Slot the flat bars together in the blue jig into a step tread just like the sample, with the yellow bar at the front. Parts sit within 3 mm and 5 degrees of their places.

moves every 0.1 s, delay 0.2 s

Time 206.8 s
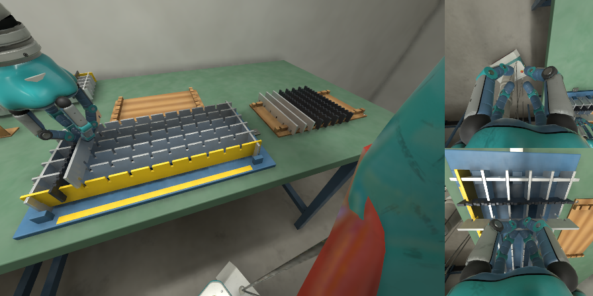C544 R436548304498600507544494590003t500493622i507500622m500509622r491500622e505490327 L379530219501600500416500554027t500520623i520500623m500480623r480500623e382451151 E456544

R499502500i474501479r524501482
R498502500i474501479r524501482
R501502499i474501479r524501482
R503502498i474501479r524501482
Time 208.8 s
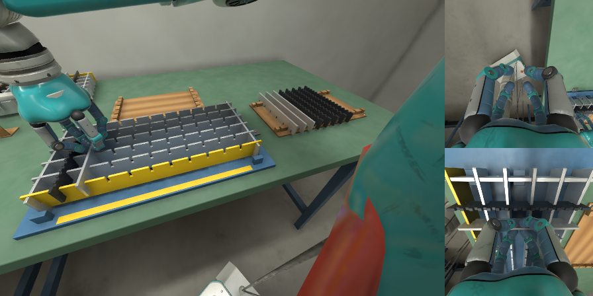C544 R436554304500600501544499590009t500489622i511500623m500512622r489500622e505493327 L379530219501600500416500554027t500520623i520500623m500480623r480500623e382451151 E456544

R500498499t500492500i509500500m500507500r491500501
R500496499t500491501i511500500m500507500r489500501
R501493499t500497501i504500500m500502500r493500501
R502488499t500499502i500500501m500500501r498500502
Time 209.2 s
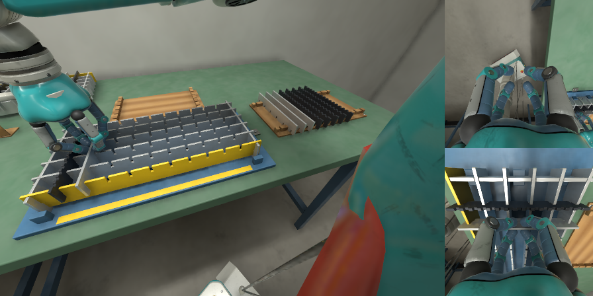C544 R436554304500600501544499590016t500486621i514500622m500515622r485500622e505493327 L379530219501600500416500554027t500520623i520500623m500480623r480500623e382451151 E456544

R508485503t500503499i493500498m500494498r506500498
R522487509t500510495i483500492m500484492r518500492
R537490515t500501500i499500500m500499500r501500500
R550493520499500500500t500505498i494500497m500494497r506500497
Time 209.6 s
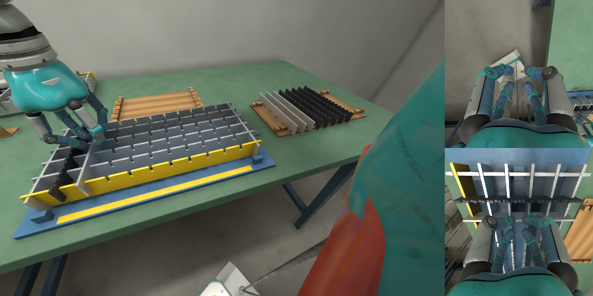C544 R439550305500600501544499590016t500484622i515500622m500514622r483500622e507491328 L379530219501600500416500554027t500520623i520500623m500480623r480500623e382451151 E456544

R556494523t500495503i508500504m500508504r493500504
R558495524e558500525
R559496524499500500500r495500503
R559497524
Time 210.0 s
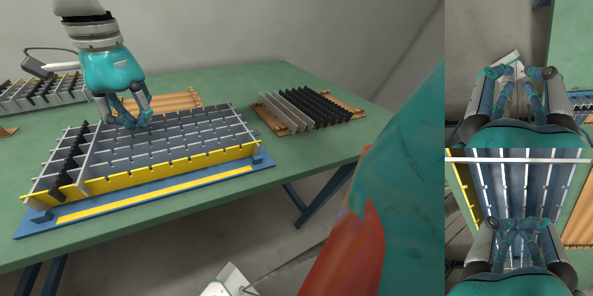C544 R460547314499600500544500590011t500487621i512500621m500511621r487500621e525490340 L379530219501600500416500554027t500520623i520500623m500480623r480500623e382451151 E456544

R558497524
R558498524500500500500
R559498525
R559497525499500500500
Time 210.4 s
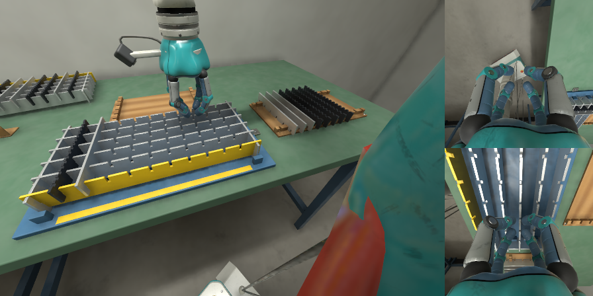C544 R485546325498600500544501590018t500484623i516500623m500516623r484500623e552487347 L379530219501600500416500554027t500520623i520500623m500480623r480500623e382451151 E456544

R559498524
R558498524
R559499524499500501500
R559499525
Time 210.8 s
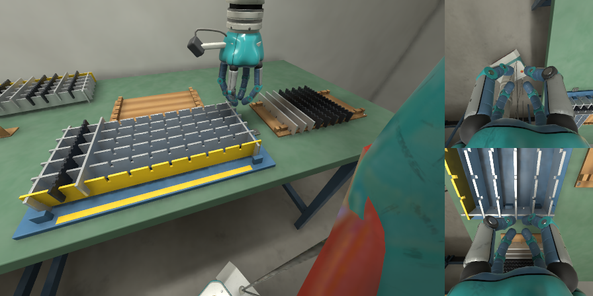C544 R510546336498600499544501590018t500484623i516500623m500516623r484500623e579478345 L379530219501600500416500554027t500520623i520500623m500480623r480500623e382451151 E456544

R559499525
R558499525
R558500524
R559500524
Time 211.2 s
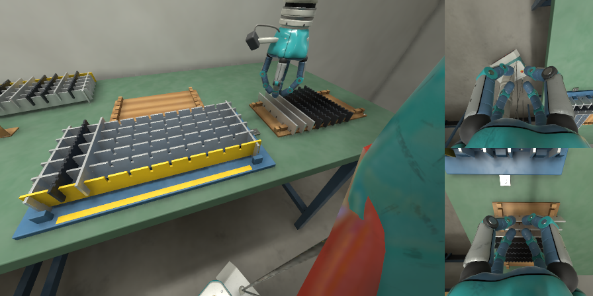C544 R535546347497600499544503590018t500484623i516500623m500516623r484500623e600463335 L379530219501600500416500554027t500520623i520500623m500480623r480500623e382451151 E456544

R558500525499500501500
R557500525
R553501522
R546502519
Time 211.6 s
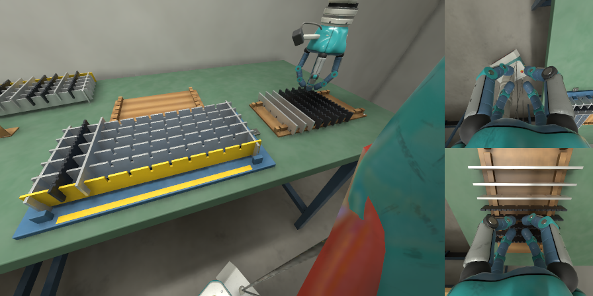C544 R560547358495600498545504589018t500484623i516500623m500516623r484500623e608450324 L379530219501600500416500554027t500520623i520500623m500480623r480500623e382451151 E456544

R536502515
R524502510
R514502505
R506501501
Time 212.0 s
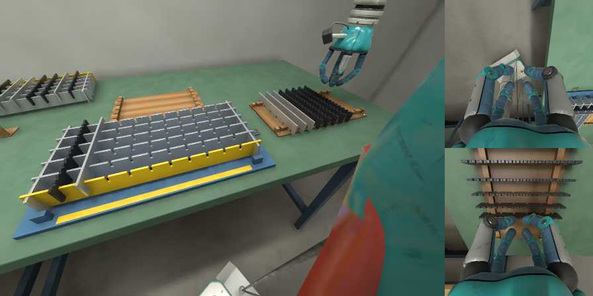C544 R578548366495600498544504589018t500484623i516500623m500516623r484500623e610446321 L379530219500600500416500554027t500520623i520500623m500480623r480500623e382451151 E456544

hold
R500499500
hold
R500501500
R499505500
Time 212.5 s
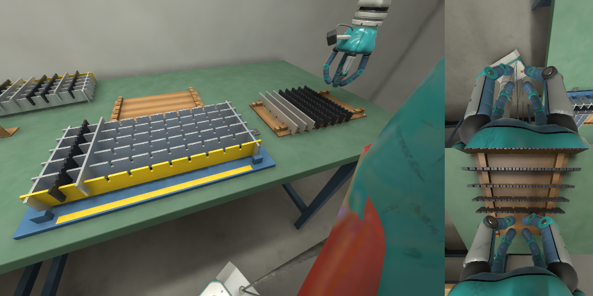C544 R581549366495600498544504590018t500484623i516500623m500516623r484500623e610446321 L379530219500600500416500554027t500520623i520500623m500480623r480500623e382451151 E456544

R499511500
R499517501
R499520500
R499518500
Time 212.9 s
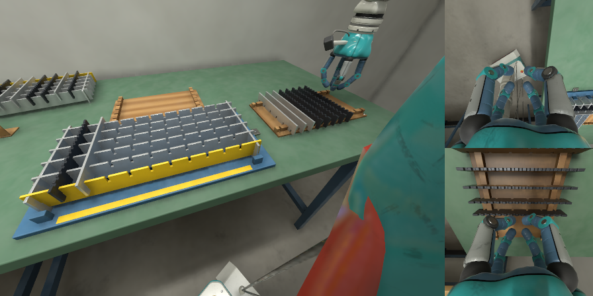C544 R580553367495600498544504590018t500484623i516500623m500516623r484500623e610448322 L379530219500600500416500554027t500520623i520500623m500480623r480500623e382451151 E456544

R499514499
R500511500
R500507500t500505500i495500500m500496500r504500500
hold
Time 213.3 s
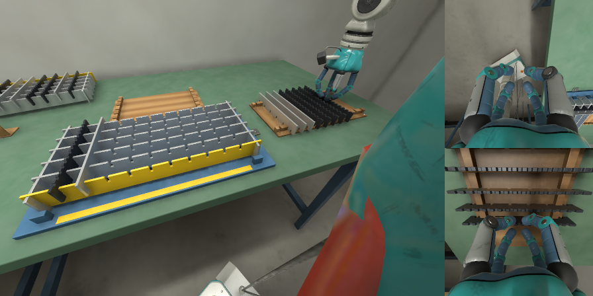C544 R580560367495600498544504590018t500484623i516500623m500516623r484500623e609453325 L379530219500600500416500554027t500520623i520500623m500480623r480500623e382451151 E456544

Rt500505500i495500500m500496500r504500500
Rt500505500i495500500m500496500r505500500
Rt500505500i495500500m500496500
Rt500499500i495500500m500497500r505500500
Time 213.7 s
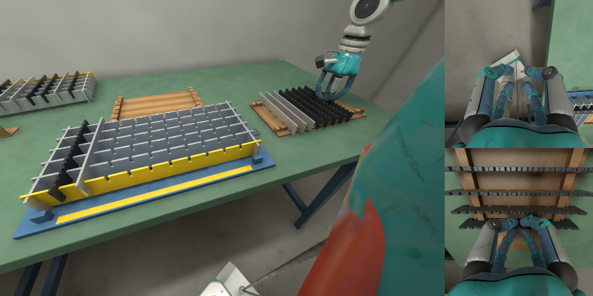C544 R579562367495600498544504589010t500489623i512500623m500512623r488500623e609455326 L379530219500600500416500554027t500520623i520500623m500480623r480500623e382451151 E456544

Rt500503498i495500497m500495497r505500497
Rt500511493i485500490m500484490r516500490
Rt500519488i476500482m500476483r524500482
R501499499t500520487i473500480m500474481r526500481
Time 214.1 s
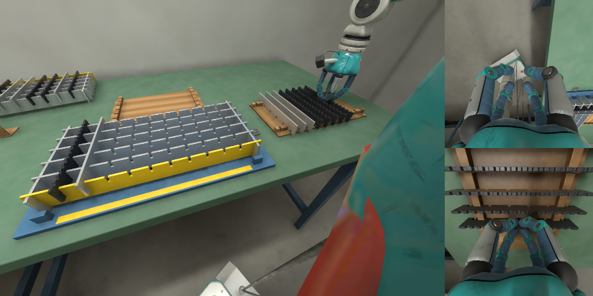C544 R579562367495600498544504589007t500490623i509500624m500510623r490500623e609455325 L379530219500600500416500554027t500520623i520500623m500480623r480500623e382451151 E456544

R501496499t500518488i475500481m500475482
R501489500
R497481499i475500481
R491473495
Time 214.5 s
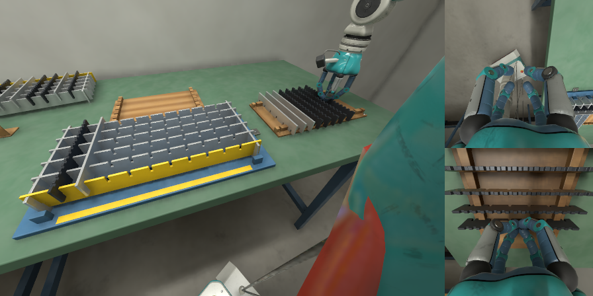C544 R580561367495600498544504589003t500492622i508500622m500509622r491500622e609455325 L379530219500600500416500554027t500520623i520500623m500480623r480500623e382451151 E456544

R479469490
R464472483501500500500
R451478479
R446484476
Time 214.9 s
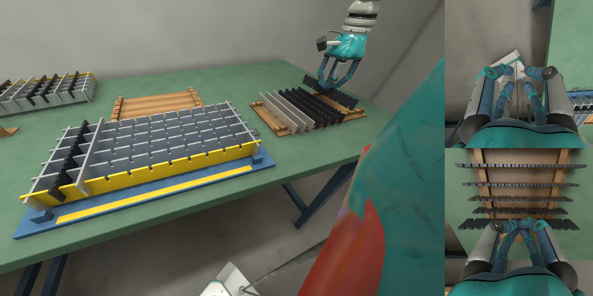C544 R573550364495600499544503590003t500492622i508500622m500509622r491500622e610448322 L379530219500600500416500554027t500520623i520500623m500480623r480500623e382451151 E456544

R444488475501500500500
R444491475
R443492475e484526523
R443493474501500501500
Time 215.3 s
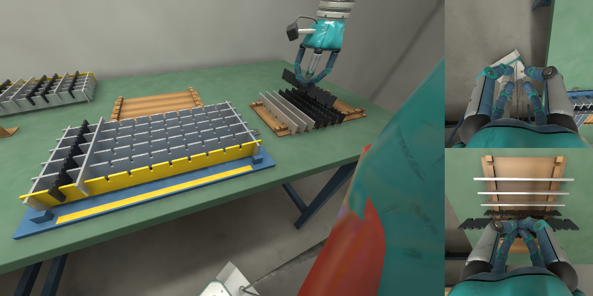C544 R550544353496600500544502590003t500492622i508500622m500509622r491500622e608450325 L379530219500600500416500554027t500520623i520500623m500480623r480500623e382451151 E456544

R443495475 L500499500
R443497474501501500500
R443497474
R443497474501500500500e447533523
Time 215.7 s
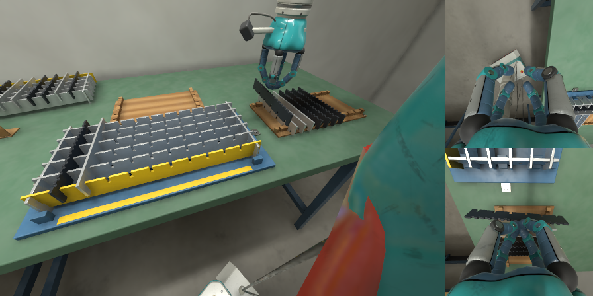C544 R525542343496600501544501590000t500495621i506500621m500506621r495500620e599463335 L379531219500600500416500554027t500520623i520500623m500480623r480500623e382451152 E456544

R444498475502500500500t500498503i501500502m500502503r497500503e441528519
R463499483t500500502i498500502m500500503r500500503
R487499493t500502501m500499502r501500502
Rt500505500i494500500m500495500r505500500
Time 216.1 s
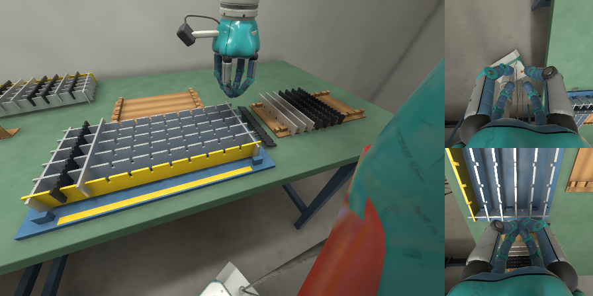C544 R501541332496600503544499590001t500493623i508500623m500508622r493500622e577477346 L379531219500600500416500554027t500520623i520500623m500480623r480500623e382451152 E456544

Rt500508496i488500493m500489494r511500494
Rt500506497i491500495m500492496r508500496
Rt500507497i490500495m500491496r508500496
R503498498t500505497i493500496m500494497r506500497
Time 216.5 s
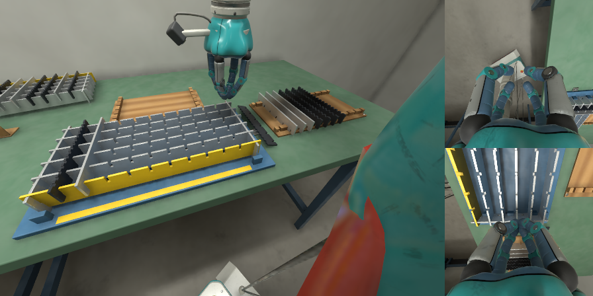C544 R500541331496600503545499589000t500494624i507500625m500507624r493500624e573479347 L379530219500600500416500554027t500520623i520500623m500480623r480500623e382451151 E456544

R507496496499500499500t500500498i498500497m500499498r501500498
R514498492498500497500t500495499i504500499m500504499r496500499
R522503489497500496500t500494499i506500499m500506499r494500499
R531510485496500495500
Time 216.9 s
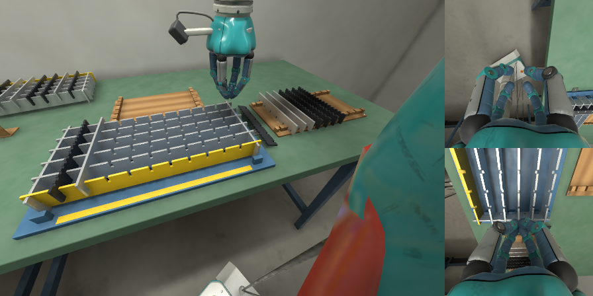C544 R502540330497600502544499590002t500492624i508500624m500508624r492500624e574478346 L379530219500600500416500554027t500520623i520500623m500480623r480500623e382451151 E456544

R538515481495500494500
R541518478495500494500
R541520478495500493500
R536520481495499494500
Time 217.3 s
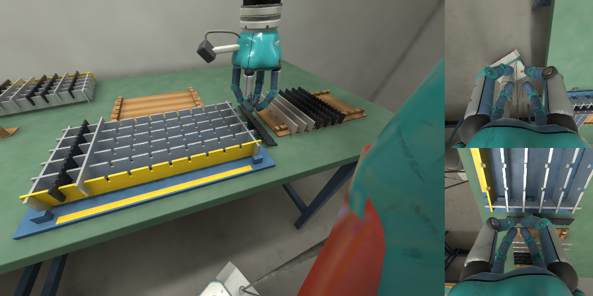C544 R516545323505600496545501590012t500487623i513500623m500513623r487500623e581478344 L379530219501600500416500554027t500520623i520500623m500480623r480500623e382451151 E456544

R529517485496499495500
R521514489497500496500
R514511493
R508506496499500499500
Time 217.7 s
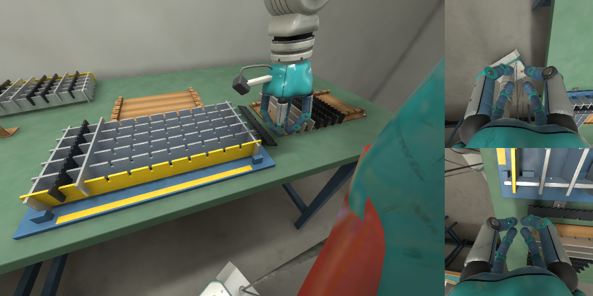C544 R530554316514599490544503590013t500487623i513500623m500513623r487500623e589478341 L379530219501600500416500554027t500520623i520500623m500480623r480500623e382451151 E456544

hold
hold
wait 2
R500499500
R499499500
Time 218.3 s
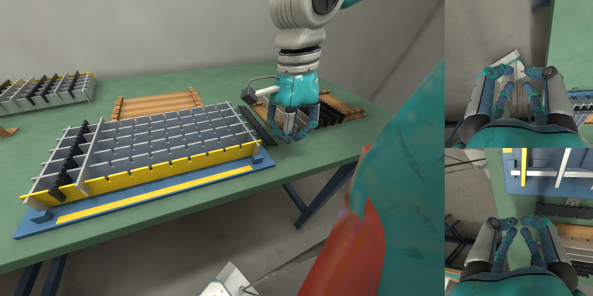C544 R533556314515598489544504590013t500487623i513500623m500513623r487500623e591479340 L379530219500600500416500554027t500520623i520500623m500480623r480500623e382451151 E456544

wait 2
R501500500
R501505499
R502511498
R502514498
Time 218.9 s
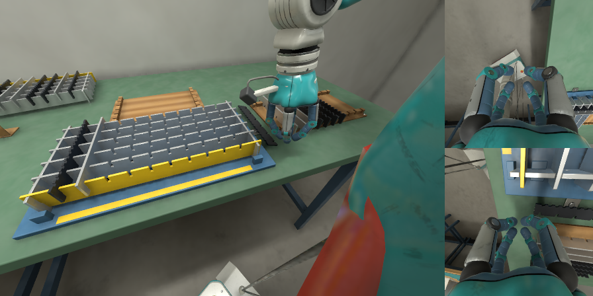C544 R533557314515598489544504590013t500487623i513500623m500513623r487500623e591480340 L379530219500600500416500554027t500520623i520500623m500480623r480500623e382451151 E456544

R501515499
R500514499
R500511501
R499507503
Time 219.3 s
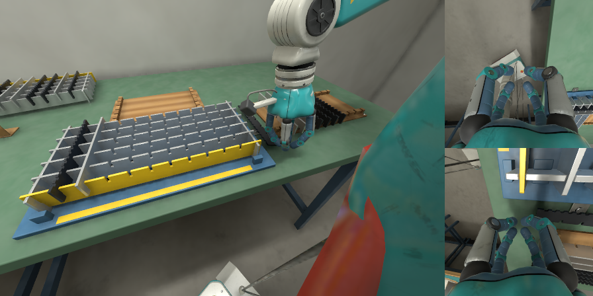C544 R533563314515598488544504590013t500487623i513500623m500513623r487500623e590484340 L379530219500600500416500554027t500520623i520500623m500480623r480500623e382451151 E456544

R499504504
R499501506
R498500507
R497499509
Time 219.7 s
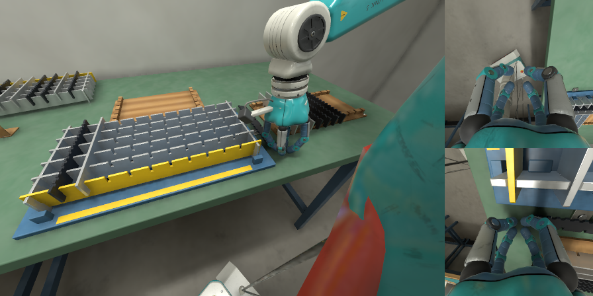C544 R533567315515598489544504590013t500487623i513500623m500513623r487500623e590486340 L379530219500600500416500554027t500520623i520500623m500480623r480500623e382451151 E456544

R496499510
R496499513501500500500
R496499514
R495499514501500501500
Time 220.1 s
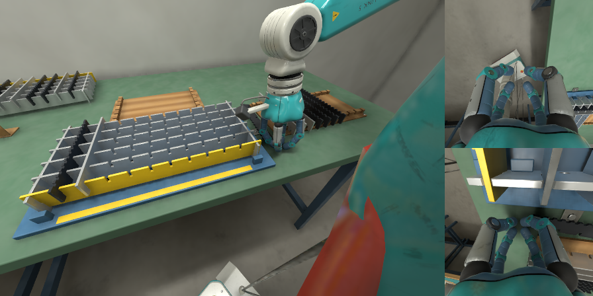C544 R532567319515598489544504590013t500487623i513500623m500513623r487500623e589486340 L379530219500600500416500554027t500520623i520500623m500480623r480500623e382451151 E456544

R495499515502500501500
R495499515
R496499516501500500500
R495500516501500500500m500502501
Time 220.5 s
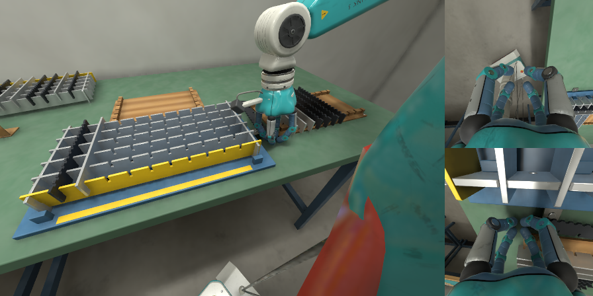C544 R529567325514599490544503590011t500487623i513500623m500512622r487500623e588485341 L379530219500600500416500554027t500520623i520500623m500480623r480500623e382451151 E456544

R495500515
R495499514502500501500
R496499513
R497499510
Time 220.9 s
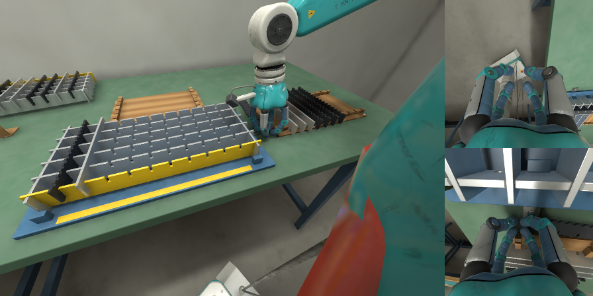C544 R527567332514599492544501590013t500487623i513500623m500513623r487500623e586485341 L379530219500600500416500554027t500520623i520500623m500480623r480500623e382451151 E456544

R498499507501500500500
R499499504502500500500
R500498501502500501500
R500493498
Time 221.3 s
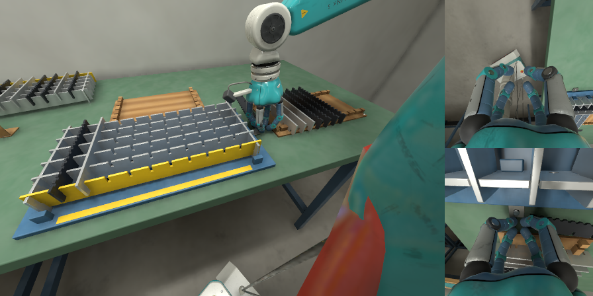C544 R526567337513599493544500590013t500487623i513500623m500513623r487500623e586485342 L379530219500600500416500554027t500520623i520500623m500480623r480500623e382451151 E456544

R501487498t500496500i505500500m500504500r496500500
R499479501t500487500i513500500m500512500r488500500e501485502
R496473506t500480500i520500500m500520500r480500500
R493473516501500501500t500481500i520500500m500520500r480500500
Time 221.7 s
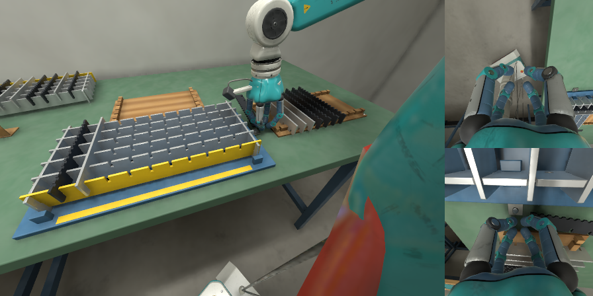C544 R525564337513599495544499590014t500486623i514500623m500514623r486500623e586484342 L379530219500600500416500554027t500520623i520500623m500480623r480500623e382451151 E456544

R490476526501500503500
R488483534501500503500i507500500
R485489540501500504500
R484494542502500504500
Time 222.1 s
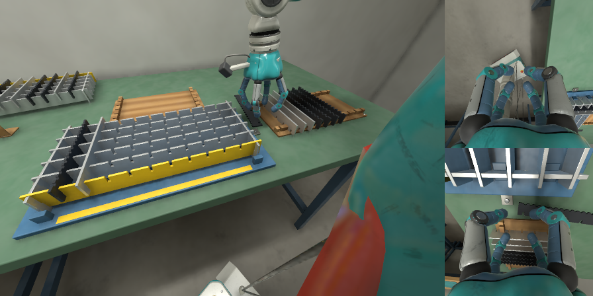C544 R523554343511599496544499590055t500465623i534500623m500533623r466500623e586477343 L379530219500600500416500554027t500520623i520500623m500480623r480500623e382451151 E456544

R485496543502500504500
R486498539502500504500
R488499535502500504500
R491500528
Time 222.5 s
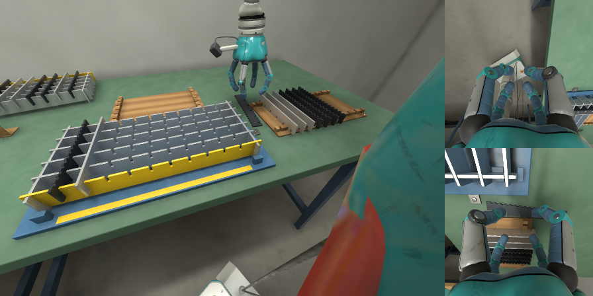C544 R516551361505600498544500590059t500464623i536500623m500536623r463500623e581478344 L379530219500600500416500554027t500520623i520500623m500480623r480500623e382451151 E456544

R494500520501500502500
R496499512
R498499506
hold
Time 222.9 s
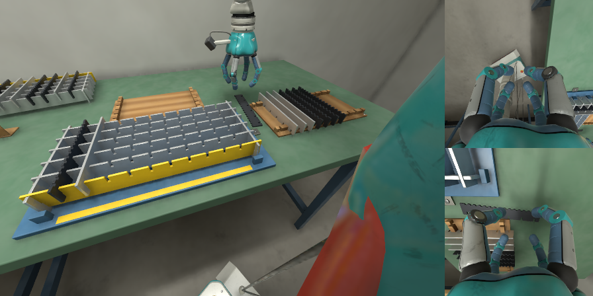C544 R511551374501600499544500590059t500464623i536500623m500536623r463500623e576480346 L379530219500600500416500554027t500520623i520500623m500480623r480500623e382451151 E456544

hold
R501499500
hold
hold
R502503500500502500500
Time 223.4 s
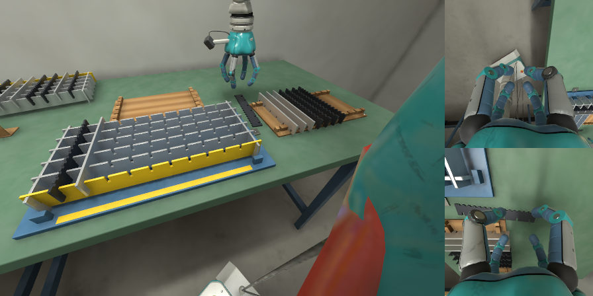C544 R511551376500600500544500590059t500464623i536500623m500536623r463500623e575481346 L379530219500600500416500554027t500520623i520500623m500480623r480500623e382451151 E456544

R505507501500504500500
R510513503500507501500
R512517505501509501500
R509521503501506501500
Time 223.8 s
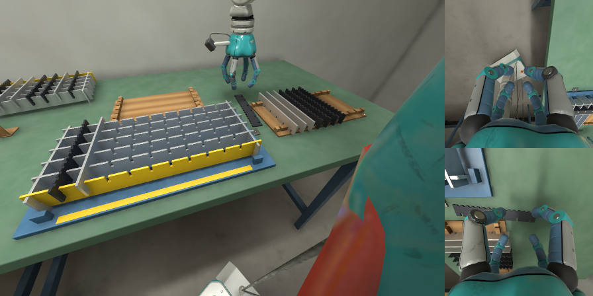C544 R512553376500600499547500588059t500464623i536500623m500536623r463500623e575481346 L379530219501600500416500554027t500520623i520500623m500480623r480500623e382451151 E456544

R503521500
R501517499
R500511500500500500500
R501505500
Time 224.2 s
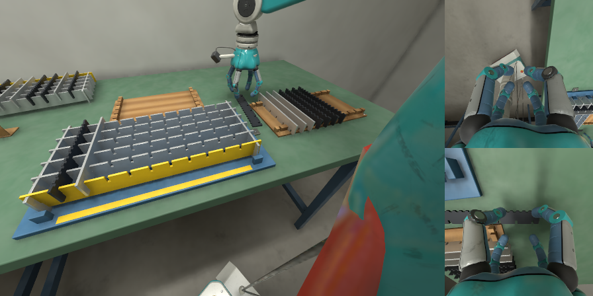C544 R515562377499600500554501584059t500464623i536500623m500536623r463500623e576485345 L379530219500600500416500554027t500520623i520500623m500480623r480500623e382451151 E456544

hold
hold
R500498499
hold
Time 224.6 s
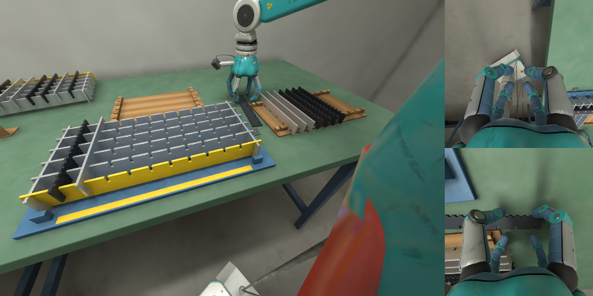C544 R515565377499600500554501584059t500464623i536500623m500536623r463500623e576487345 L379530219500600500416500554027t500520623i520500623m500480623r480500623e382451151 E456544

R500500499
R500501499
R500502499
R500501500
R501501500
R501501499
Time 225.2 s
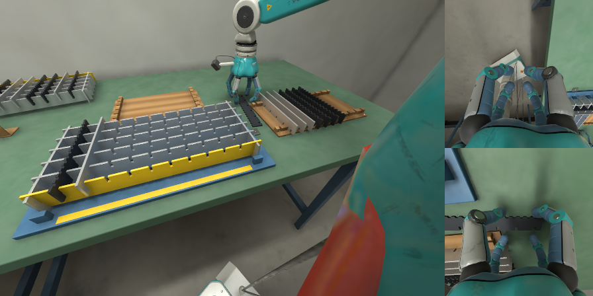C544 R515566377499600500554501584059t500464623i536500623m500536623r463500623e576487345 L379530219500600500416500554027t500520623i520500623m500480623r480500623e382451151 E456544

hold
R500500499
R500500500
hold
